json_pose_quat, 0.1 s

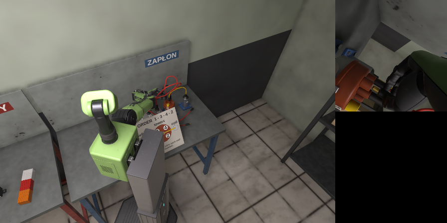R 26 -727 166, -99 8 -12, -8 -100 -3, 9, tips 15 34 124, 24 58 125, 6 58 125, -10 43 56. Base. Camera -330 430 1348, 18 -64 -75, -96 -27 -1
{"arm": {"position": [0.026, -0.727, 0.166], "rotation": [0.039, -0.747, 0.020, 0.664], "gripper": 0.009, "thumb": [0.015, 0.034, 0.124], "index": [0.024, 0.058, 0.125], "middle": [0.006, 0.058, 0.125], "ring": [-0.010, 0.043, 0.056]}, "base": [0.000, 0.000, 0.000]}

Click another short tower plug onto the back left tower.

{"arm": {"position": [0.027, -0.727, 0.160], "rotation": [0.035, -0.749, 0.011, 0.661], "gripper": 0.000, "thumb": [0.018, 0.052, 0.118], "index": [0.022, 0.049, 0.121], "middle": [0.006, 0.050, 0.122]}}
